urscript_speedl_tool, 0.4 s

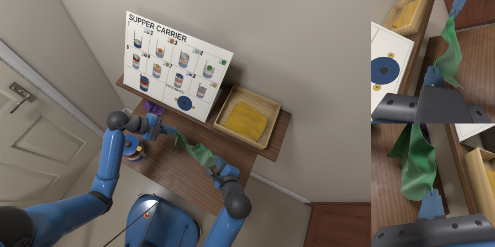R 149 733 157, -7 66 75, 43 -65 62, 2. L -41 697 270, 82 57 8, -33 57 -75, 2. Base. Camera 1037, 2 92 40, 100 -2 0

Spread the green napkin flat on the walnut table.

speedl(in_tool([-0.016, 0.050, -0.040, 0.09, -0.26, -0.14]), a=5) # right
rq_move(248) # right
speedl(in_tool([-0.022, 0.014, 0.003, -0.09, 0.18, 0.10]), a=5) # left
rq_move(248) # left
set_base([0.000, 0.000, 0.000])
